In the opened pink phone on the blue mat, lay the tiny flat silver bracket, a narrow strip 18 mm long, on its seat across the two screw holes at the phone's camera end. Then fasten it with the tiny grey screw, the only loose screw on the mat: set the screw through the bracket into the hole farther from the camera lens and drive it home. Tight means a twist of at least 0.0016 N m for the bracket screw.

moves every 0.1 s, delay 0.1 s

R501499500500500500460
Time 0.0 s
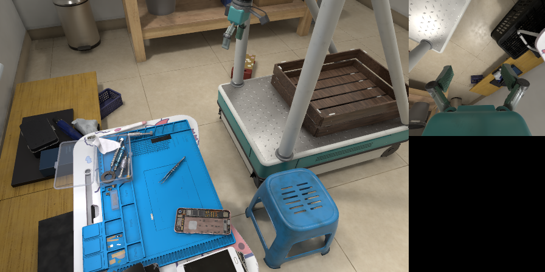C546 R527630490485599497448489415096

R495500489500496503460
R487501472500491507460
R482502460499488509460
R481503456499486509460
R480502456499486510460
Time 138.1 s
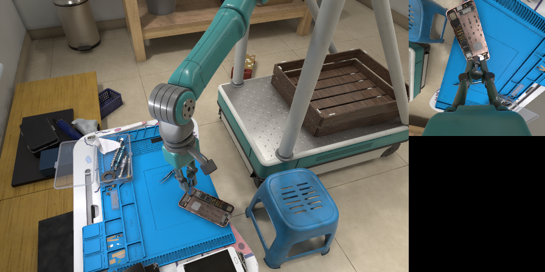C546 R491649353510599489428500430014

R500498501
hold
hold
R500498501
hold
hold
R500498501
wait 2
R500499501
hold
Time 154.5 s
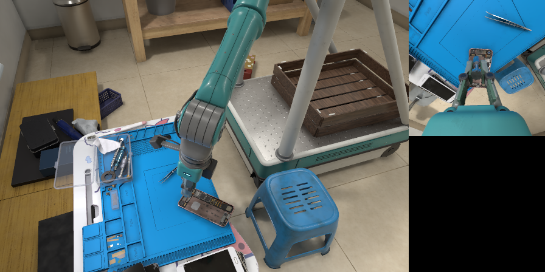C546 R492648349486599506539500592014

R500495502500480500500
R500497504500461500500
R500498505499452500500
R500498504499451500500
R499499503500451500500
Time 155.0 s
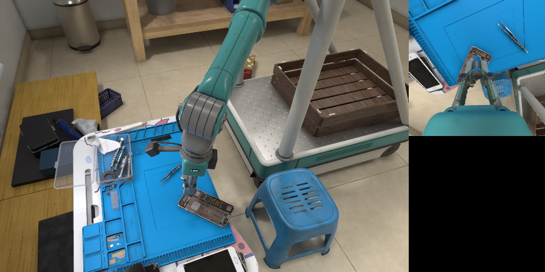C546 R492647350486599499491500600014

R499499503500451500500
R498498504500451500500
R498498503500451500500
R498499502500451500500
R497499502500451500500
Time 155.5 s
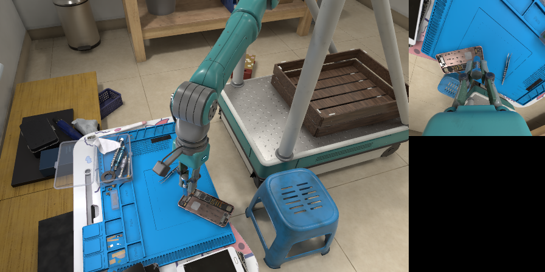C546 R491647352492599488415500553014

R497498501500451500500
R497498501500451500500
R497498500500451500500
R497498499500451500500
R497498499500451500500
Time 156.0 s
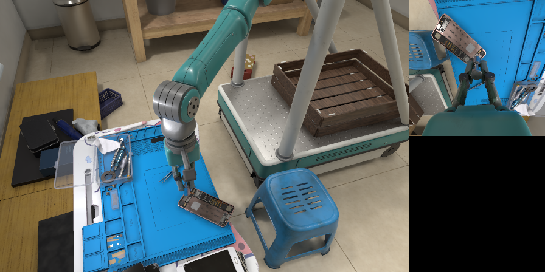C546 R489648352505599487407500464014

R498498499500454500500
R499498499500471500500
hold
R501499501
hold
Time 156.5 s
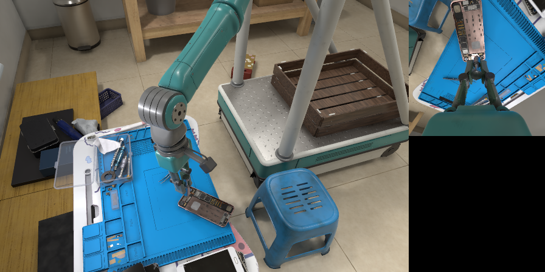C546 R488648351512599493445501416014

hold
hold
R500498500500499500500
hold
R500499500
R501501501
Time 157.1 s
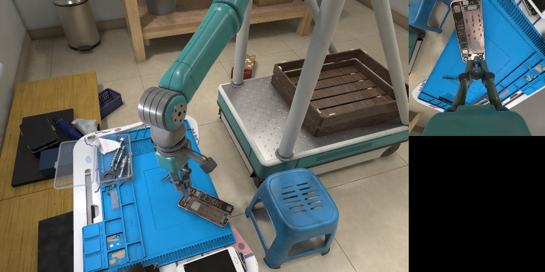C546 R488648351512599493446500416014

hold
hold
hold
R501500501499502500500
R501500502499508500500
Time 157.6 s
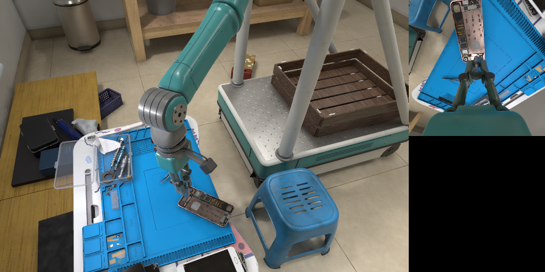C546 R488648351512599493446500416014

R501500502500516500500
R502500502500519500500
R502500502500520500500
R502500502500520500500
R502500502500520500500
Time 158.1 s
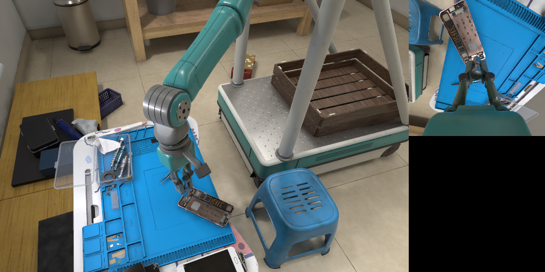C546 R488648351509599489423500436014

R502500502500520500500
R502500502500520500500
R502500502500520500500
R502500502500520500500
R502500502500520500500
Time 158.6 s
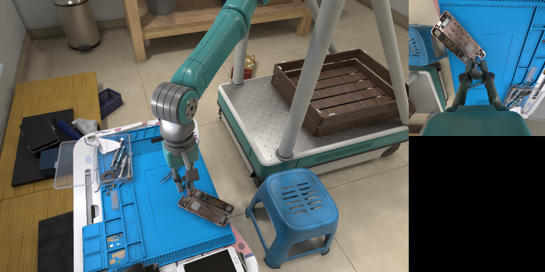C546 R489648352504599486405500468014

R503500502500520500500
R503500502500520500500
R502500501500520499500
R502500501500520499500
R502500501500520500500
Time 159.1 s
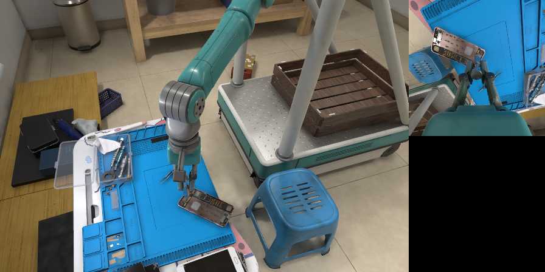C546 R490648352499599485400500505014

R502500501500520500500
R502500501500519500500
R502500500500520500500
R502500500500520500500
R502500500500520500500
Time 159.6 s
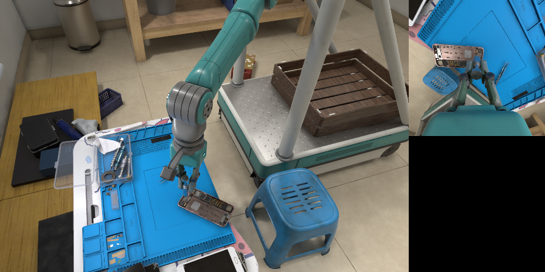C546 R491648352494599487409500541014

R502500500500520500500
R502500500500520500500
R502500500500520500500
R501500500500520500500
R501500500499520499500
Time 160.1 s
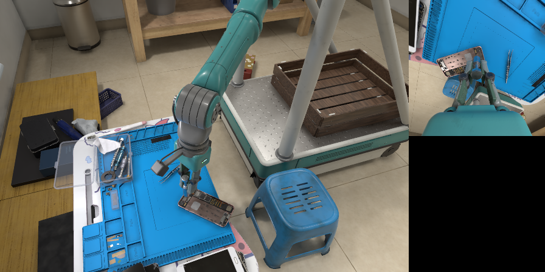C546 R491648351489599490430499571014

R501500500499520500500
R502500500500520500500
R502500500500520500500
R501500500500520500500
R501500500500520500500
